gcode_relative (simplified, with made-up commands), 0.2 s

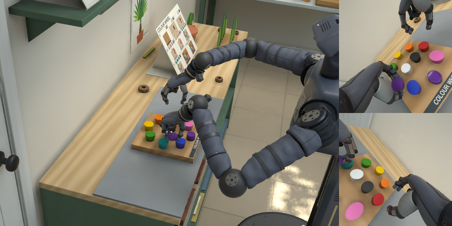R 623 -69 129, 0 0 -100, 96 28 0, 50, tips 15 14 124, 23 79 125, 6 79 125, -10 40 66, -21 39 60. L 574 131 100, 0 0 -100, -94 35 0, 35, tips 15 -20 124, 24 -70 125, 6 -71 125, -10 -43 56, -22 -42 51. Base. Camera 277 1460 1111, 19 -81 -55, -96 -27 7

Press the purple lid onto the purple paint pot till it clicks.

T1 G91 G1 X-12.2 Y-42.7 Z4.3 A0.1 B0.2 C-0.5 S50.1
T2 G91 G1 X-21.7 Y-34.7 Z0.2 A0.0 B0.0 C0.0 S20.4
